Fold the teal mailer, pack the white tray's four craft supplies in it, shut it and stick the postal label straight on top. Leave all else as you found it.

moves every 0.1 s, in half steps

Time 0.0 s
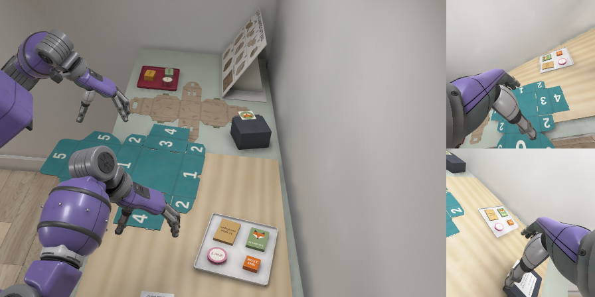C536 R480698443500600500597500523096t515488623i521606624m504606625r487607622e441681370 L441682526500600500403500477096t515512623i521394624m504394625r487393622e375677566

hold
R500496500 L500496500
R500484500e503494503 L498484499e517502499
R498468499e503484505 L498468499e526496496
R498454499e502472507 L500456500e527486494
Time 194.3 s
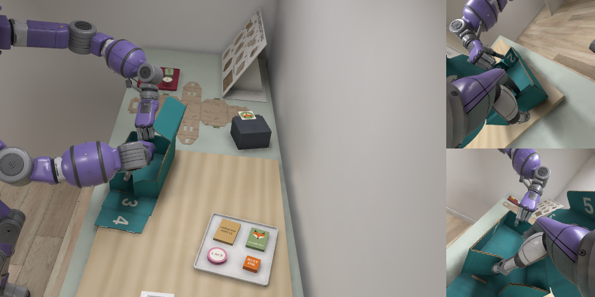C536 R463739547501596528515473595030t546497622i521542563m506540563r489538560e392704494 L462743591517599500515497599024t515481624i515426625m506458569r490459566e399682649

R499502468t502500500 Lm500497510
R496502467 Lm499497511
R491502470 Lm499496511
R485502468 Lm499496512
R475492459 Lm500496512
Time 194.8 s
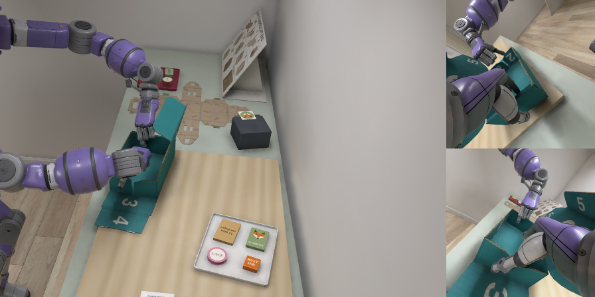C536 R460739538501596528515473595029t548497622i521542563m506540563r489538560e389705489 L462743591517599500515497599024t515481624i515426625m506458571r490459566e399682649

R467482452 Lm499495513
R461476450
R464478453 Lm499494513
R478486470
R493496487 Lm500494512
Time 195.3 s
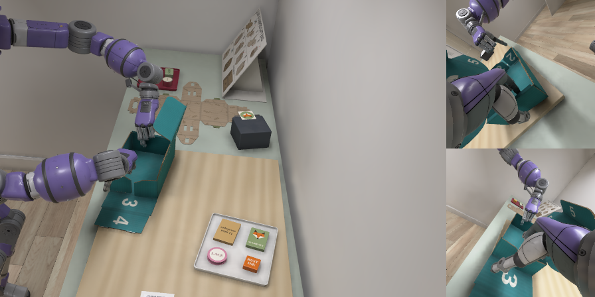C536 R452734528502596528515472595030t548497622i521542563m506540563r489538560e381706477 L462743591517599500514497599024t515481624i516425625m506458573r490459566e399682649

Lm500494512
hold
Ri500499501
Rt496499500i499495512m500500501
Rt487496502i500500541m500500504r500500501
Rt481493501i499530558m500502507r500501503
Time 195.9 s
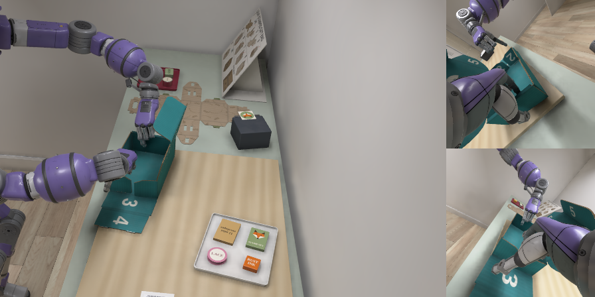C536 R452734528501596528515472595028t543495623i521535581m506540565r489538560e381706477 L462743591517599500514498599025t515481624i516425625m507457574r490459566e399682650

Rt477493500i496564545m500501506r501501505
Rt484494500i495560518m500503507r501501505
Rt487497499r500501504
Ri498512497r500501502 Lm499494511
hold
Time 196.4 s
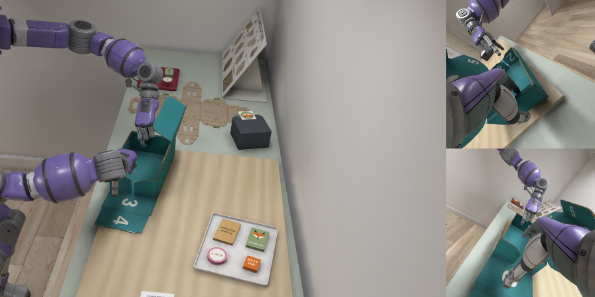C536 R452734528501596528515472595071t516488623i515603625m506544574r490540566e381706477 L462743591517599500514498599025t515481624i516425625m507457574r490459566e399682650

Rt499500500 Lm499495511
hold
hold
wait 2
R493502487495496490500t500508502i500498501e487494481
R484502476488490479500t500513501i500492501
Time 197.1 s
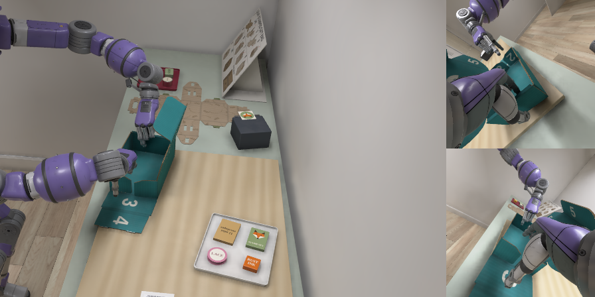C536 R452734528503596526514473595070t515489623i515605624m506544574r490540566e380706476 L463743591517599500515498599025t515481624i516425625m506457574r490459566e399682650

R478502470485488474500t500515501i500489501
R478506470485488474500t500511500i500488501
R478506470485488474500t500511500i500487500
R478508470485486474500t500513500i500488500
R478510470485486474500t500512500i500489500 Lm499496511
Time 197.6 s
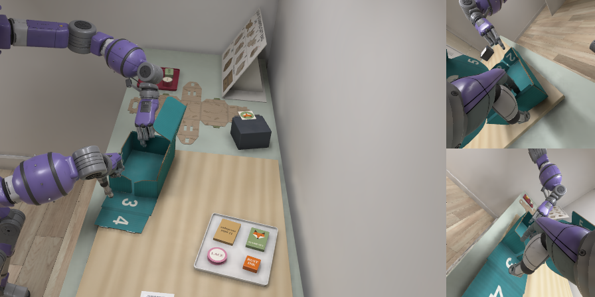C536 R446734520524596515498486599038t515511625i515584625m506544574r490540566e371706467 L463743591517599500515498599025t515481624i516425625m506457574r490459566e399682649

R478514470485488474500t500499500i500497500
R478514468485488474500t500503500i500495500m500500499r500500499
R478516468485488474500t500499500i500498500m501500500r500500499 Lm499496510
R478518468485488474500t500503500i500495500r499500500
R478520468485488474500t500500499i500499500m500500501r500500501 Lm500496510
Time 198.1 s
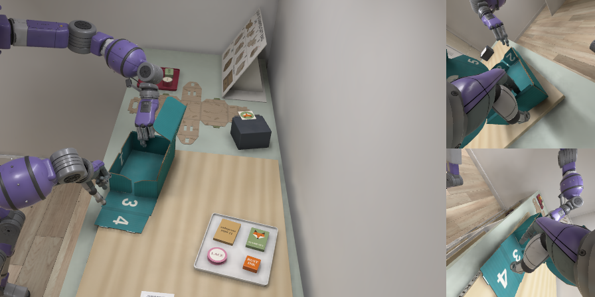C536 R441737512543590506487499599031t515515625i515578626m506544574r490540566e360705459 L463743591517599500515498599025t515481624i516425625m505457574r490459566e399682649

R478520468485488474500t500505499i500495499m500500499r500500499 Lm500496510
R478520468485488474500t500502500i500498500m499500500r501500500
R478520470485488474500i500498500
R478520468485488474500t500506499i500494499m500500499r500500499
R478520468486488472500t500501500i499500500m500500501r499500500
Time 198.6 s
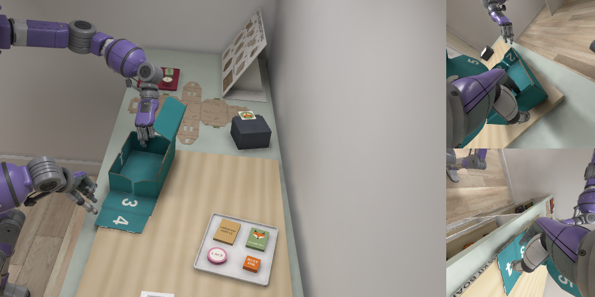C536 R435742504564577500478519596024t515519624i515572625m506544574r491540566e347702451 L463743591517599500515498599025t515481624i516425625m505457574r490459566e399682649

R480522469487488475500i500502500m500500501 Lm500497510
R484530472486488477500m500500501r500500501
R491540476489490482500i500501500
R502554486493494489500 Lm500497510
R513560492
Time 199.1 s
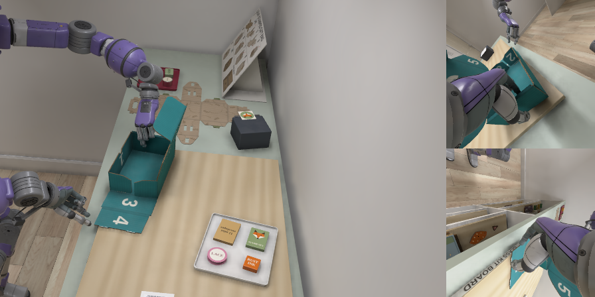C536 R432749497577564499474533591025t515519624i515574625m506544574r490540566e338699448 L463743591517599500515497599024t515481624i516425625m506457574r490459566e399682649

R513544498 Lm501496510
hold
R502504501
hold
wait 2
R501502498
